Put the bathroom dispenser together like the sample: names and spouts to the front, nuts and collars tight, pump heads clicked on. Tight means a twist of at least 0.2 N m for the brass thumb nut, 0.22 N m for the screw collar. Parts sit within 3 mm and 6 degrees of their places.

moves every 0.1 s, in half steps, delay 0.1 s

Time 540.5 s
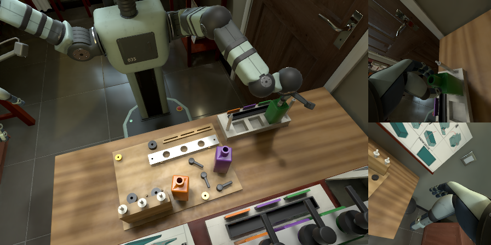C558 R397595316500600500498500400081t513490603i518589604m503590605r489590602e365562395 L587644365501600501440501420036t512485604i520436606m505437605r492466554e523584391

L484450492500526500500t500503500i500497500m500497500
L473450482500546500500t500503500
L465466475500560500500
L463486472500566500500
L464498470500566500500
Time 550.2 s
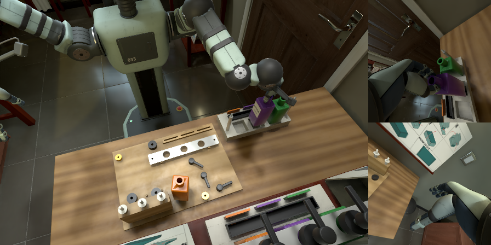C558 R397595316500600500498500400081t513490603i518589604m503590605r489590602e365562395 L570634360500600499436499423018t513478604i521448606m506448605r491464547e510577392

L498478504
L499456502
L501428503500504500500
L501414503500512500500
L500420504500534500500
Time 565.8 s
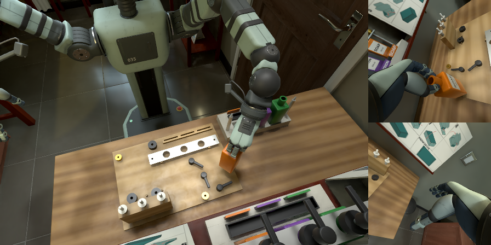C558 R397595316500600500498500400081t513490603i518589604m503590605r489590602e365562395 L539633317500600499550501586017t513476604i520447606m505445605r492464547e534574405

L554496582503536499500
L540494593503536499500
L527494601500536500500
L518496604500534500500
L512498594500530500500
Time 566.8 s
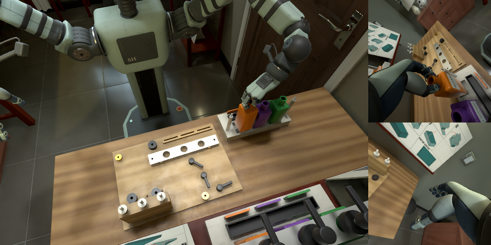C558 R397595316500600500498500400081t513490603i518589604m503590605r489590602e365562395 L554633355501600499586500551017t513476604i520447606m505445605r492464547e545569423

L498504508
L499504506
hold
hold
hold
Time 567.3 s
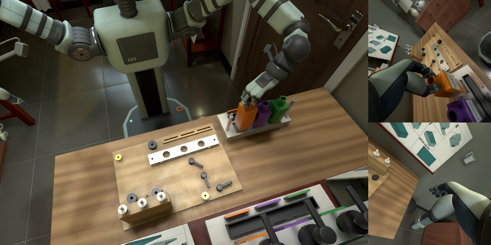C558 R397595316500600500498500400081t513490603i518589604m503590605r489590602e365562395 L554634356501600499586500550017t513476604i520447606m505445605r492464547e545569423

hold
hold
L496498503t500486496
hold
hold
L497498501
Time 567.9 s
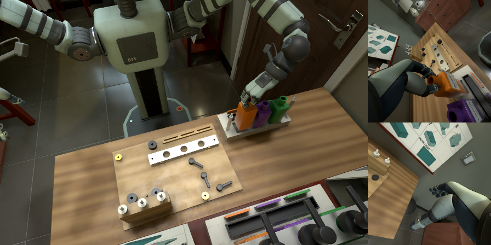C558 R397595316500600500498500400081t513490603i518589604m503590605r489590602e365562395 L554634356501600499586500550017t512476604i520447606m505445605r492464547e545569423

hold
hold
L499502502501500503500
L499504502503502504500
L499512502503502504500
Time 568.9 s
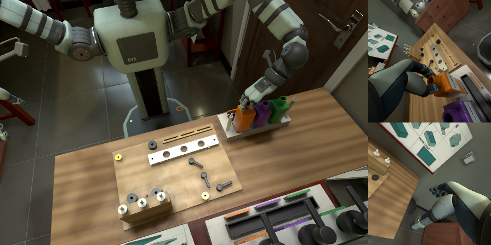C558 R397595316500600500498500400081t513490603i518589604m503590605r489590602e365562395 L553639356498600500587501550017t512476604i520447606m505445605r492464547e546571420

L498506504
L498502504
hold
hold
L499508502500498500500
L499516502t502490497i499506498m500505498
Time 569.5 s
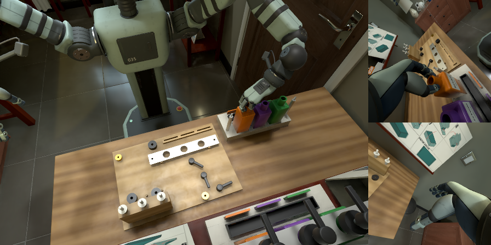C558 R397595316500600500498500400081t513490603i518589604m503590605r489590602e365562395 L553641356498600500587501550017t512476604i520447606m506446605r492464547e546571420

L499520502t501496499i500502499m500502499
L499516502t499500500i500499500m500499500
L499510502498498499500t499500500
L498506504t500501500i500499500m500499500
L498502504i500499500m500499500
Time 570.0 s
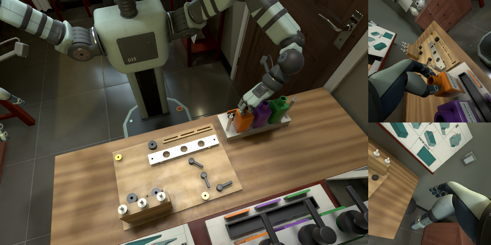C558 R397595316500600500498500400081t513490603i518589604m503590605r489590602e365562395 L553645356498600500586501551021t512478605i520446606m506444605r492464547e546572418

Lt500503500i500497500m500497500
Lt500506500i500492500m500493500r500501502
Lt500506500i500492500m500493500r500501504
Lm500496500r500501504
Lr500501505
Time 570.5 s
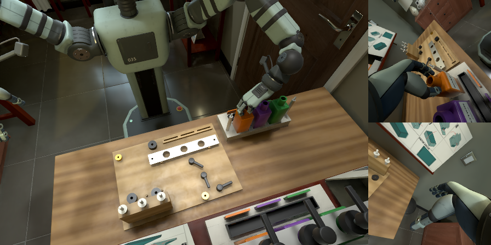C558 R397595316500600500498500400081t513490603i518589604m503590605r489590602e365562395 L553645356499600500586501551035t512484605i520437606m506437605r492465550e545572418

L499496502r500501504
L499478502r500501504
L499464502r500500502
L499470502e511498519
Le516500526
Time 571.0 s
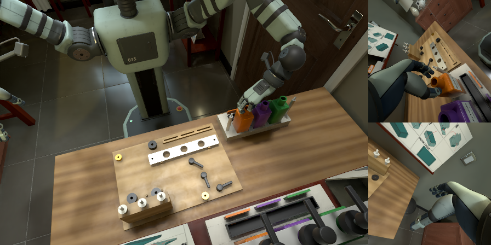C558 R397595316500600500498500400081t513490603i518589604m503590605r489590602e365562395 L553640356499600500586501551036t512485605i520437606m506437605r492466555e546571421

Le521502529
Le521502529
Le520506526
Le519508523
L499498502500500500500e519510519
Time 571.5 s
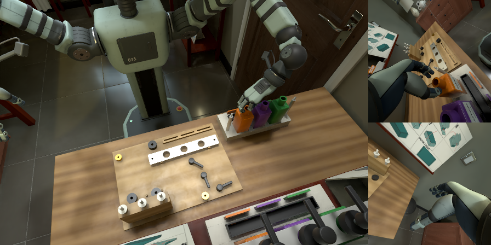C558 R397595316500600500498500400081t513490603i518589604m503590605r489590602e365562395 L554640356498600500586501551036t512485605i520437606m506437605r492466555e550571428

Le520512517
Le520514515
Le519516512
Le518518509
L496498503500500500500e519520507
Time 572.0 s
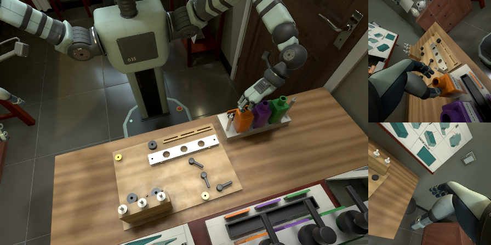C558 R397595316500600500498500400081t513490603i518589604m503590605r489590602e365562395 L554640356498600500586502551036t512485605i520437606m506437605r492466555e555574433

Le519522503
L492492498500496500500t501502500i500498500m500498500e516518504
L470476489500480500500t501505500i500494500m500494500
L441466479501462498500t500509500i500491500m500491500
L416476470501446498500t500509500i500491500m500491500
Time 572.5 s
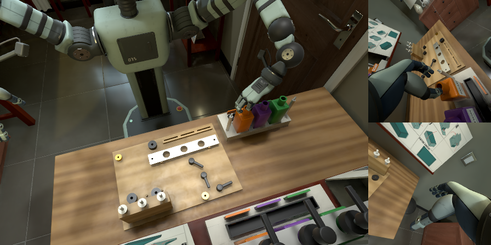C558 R398595316500600500498500400081t513490603i518589604m503590605r489590602e365562395 L547637353498600500578501562045t513489605i520431606m506431605r492466555e558577437

L401494465501438498500
L394504461501432498500
L395512459501432498500
L400530462498434499500
L404548464498438499500
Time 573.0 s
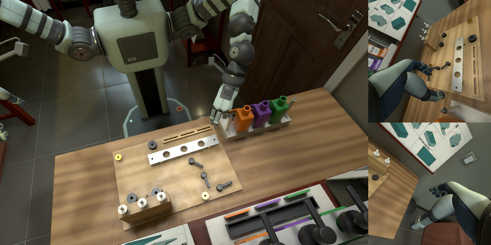C558 R397595316500600500498500400081t513490603i518589604m503590605r489590602e365562395 L522639343500600500531500595057t513495605i520426606m506426605r492466555e551571431

L407558466498440499500e426482408
L409562467498442499500
L411564468498442499500
L419566470498446499500
L443574480500462500500
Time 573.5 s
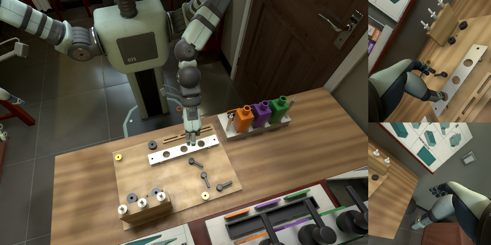C558 R397595316500600500498500400081t513490603i518589604m503590605r489590602e365562395 L498655334501600500480500598057t513496605i520426606m506426605r492466555e525568406

L469576491499478502500
L492564498
L501542503
L503522504
L501510503
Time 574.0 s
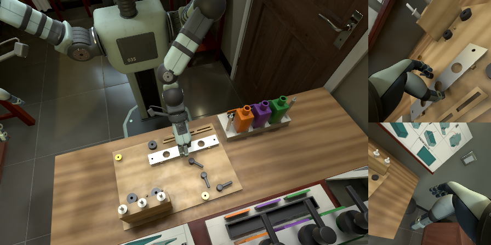C558 R397595316500600500498500400081t513490603i518589604m503590605r489590602e365562395 L494669333500600500470500596057t513496605i520426606m506426605r492466555e519574396

hold
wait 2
L501500503
hold
L501504503t500497500i500501500m500502500
L502518501t500499500i500499500m500501500
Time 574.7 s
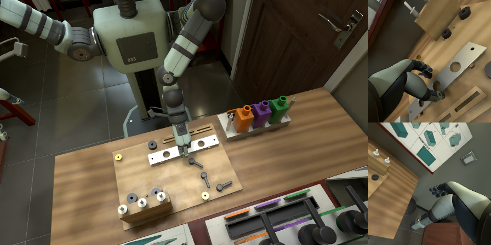C558 R397595316500600500498500400081t513490603i518589604m503590605r489590602e365562395 L494670333500600500471500596057t513496605i520426606m506426605r492466555e518575396

L502528501498498499500t500495500i500501500m500503500r500500499
L502526501t500498500r500500501
L501518503500500500500t500499500i500503500
Lt500496500i500501500m500502500r501500500
Lt500501500i500499500m499500500r500500499
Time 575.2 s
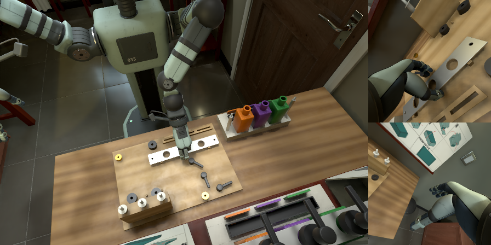C558 R397595316500600500498500400081t513490603i518589604m503590605r489590602e365562395 L494676332501600499470501595052t513492605i520427606m506429605r492466556e518578393

Lt499500500i500502500m500501500r500500499
Lt500498500i500505500m500504500
Lt500496500i500509500m500505500r500500501
Lt500496500i500504500m500505500
Lt500496500i500504500m500505500
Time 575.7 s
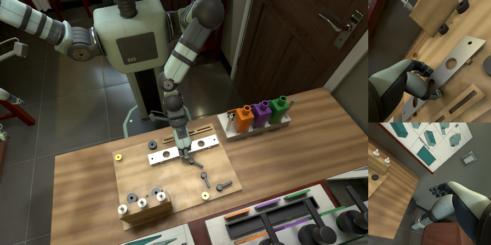C558 R397595316500600500498500400081t513490603i518589604m503590605r489590602e365562395 L494676332500600500470501595043t513489605i520433606m505433605r492466555e518579393

Lt500496500i500504500
Lt500499500i500502500m500501500
Lt500495499i499503499m500502499r500500498
Lt500493499m500503499
Lt500492499i500504499m500504499r500500497
hold
Lr500500498
Lr500500498
Lr500500498
hold
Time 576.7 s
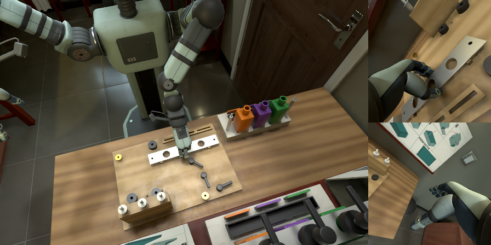C558 R397595316500600500498500400081t513490603i518589604m503590605r489590602e365562395 L494676332500600500470501595038t512487604i520436605m505436605r492466551e518579393

Lt501493499r500500498
L504498502
hold
Lr500499499
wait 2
L501478503
L501456503
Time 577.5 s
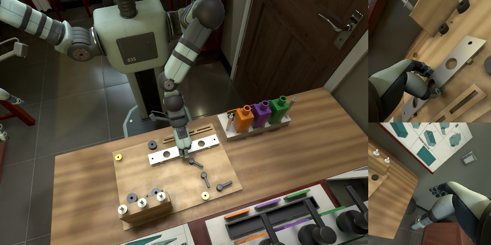C558 R397595316500600500498500400081t513490603i518589604m503590605r489590602e365562395 L495676332500600500470500595038t513487604i520436605m506436605r492465549e518578393

L501428503
L501410503
L502394501e507456547
L504388502t500492500i499505500r500499499e510458550
L517390506
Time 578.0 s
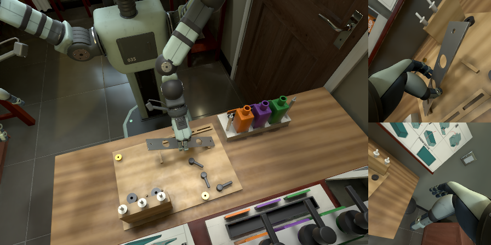C558 R397595316500600500498500400081t513490603i518589604m503590605r489590602e365562395 L495654332500600499470501595037t513486604i521435605m505438605r492465549e520567405

L536400514
L565426527t501494499i499508499m500502500
L592456536500502500500t501495499i499507499m500501500
L605484541t501497499i499506499r500501501
L607496542i499505499m500499500r500501502
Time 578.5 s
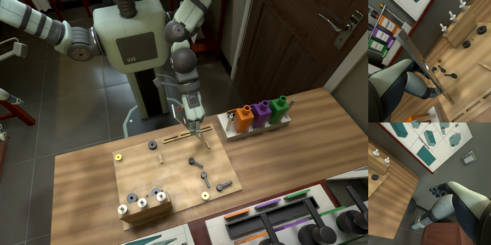C558 R397595316500600500498500400081t513490603i518589604m503590605r489590602e365562395 L507636337500600499471501596035t512485605i520435606m505440604r492464548e529561418

L607498542t501497500m500499501r500501503
L607498542500502500500t502493499e574528561
L606498543t502492499i500505499m500501500r499500500e570534561
L606500543t501491499r500499499
L609500542t500493499i500507499r500499498
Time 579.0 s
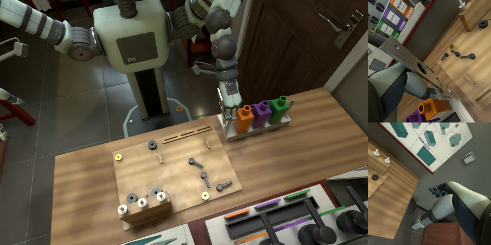C558 R397595316500600500498500400081t513490603i518589604m503590605r489590602e365562395 L537635348500600499472501596032t514483604i520437605m505440605r491465550e551568438

L605500541501502498500t499503501i500498501m500497501r500500505
L597500539r500501505
L585502535e543550538
L565504527500500500500i500499500m500499500r500501502e544556525
L546508519e532546512
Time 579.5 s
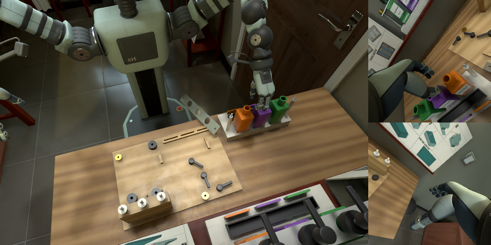C558 R397595317500600500498500400081t513490603i518589604m503590605r489590602e365562395 L563636358500600500473501596033t513484605i520438606m505437606r492466554e562580450

L526508511e518528505
L509504505e510516498
hold
L499498502
L499500502
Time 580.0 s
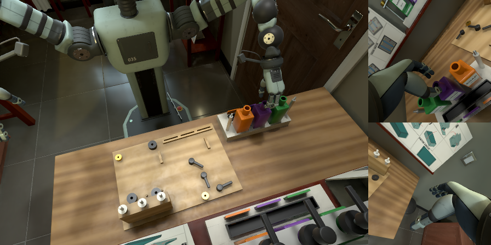C558 R397595316500600500498500400081t513490603i518589604m503590605r489590602e365562395 L568638360500600500473500596034t513484605i520438605m505437606r492466555e565585451

hold
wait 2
L496498503
L495498502
hold
hold
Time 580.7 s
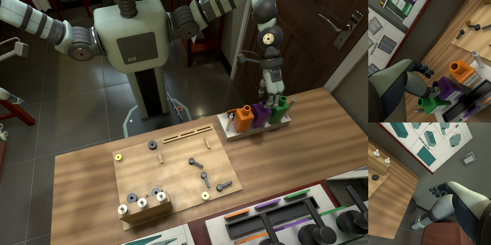C558 R397595316500600500498500400081t513490603i518589604m503590605r489590602e365562395 L567638360500600500473500596034t513484605i520438605m505437606r492466555e565584451

hold
E502509
E508532
E516561
E521581
E521581
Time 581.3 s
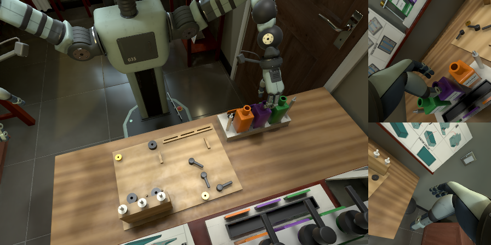C558 R397595316500600500498500400081t513490603i518589604m503590605r489590602e365562395 L567638360500600500473500596034t513484605i520438605m505437606r492466555e565584451

E515559
hold
hold
hold
hold
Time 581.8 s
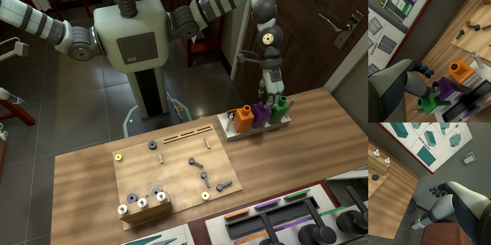C558 R397595316500600500498500400081t513490603i518589604m503590605r489590602e365562395 L567638360500600500473500596034t513484605i520438605m505437606r492466555e565584451

hold
hold
L507484500500498500500e502502494
L519470496500494500500t500501500i500499500e500502488
L541464488500488500500t500504500i500496500m500496500e500502478
L560464482500484500500t500508500i500492500m500492500e496496469
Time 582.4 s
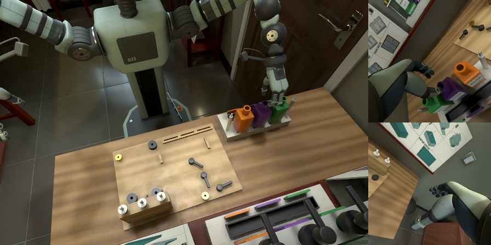C558 R397595317500600500498500400081t513490603i518589604m503590605r489590602e365562395 L572633358500600500469500595036t513485605i520436605m505436606r492466555e565585449

L580468476500478500500t500508500i500492500m500492500
L588474474498476499500
L583478475498476499500
L572480480499478497500
L552484486499484497500
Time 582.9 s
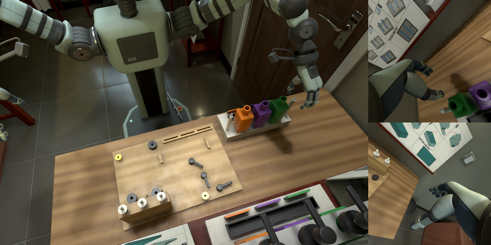C558 R398595316500600500498500400081t513490603i518589604m503590605r489590602e365562395 L591627352500600500452500588051t513493605i520429605m505429606r492466555e563582440

L535488490500490500500
L519492496500494500500
L510496499
hold
hold
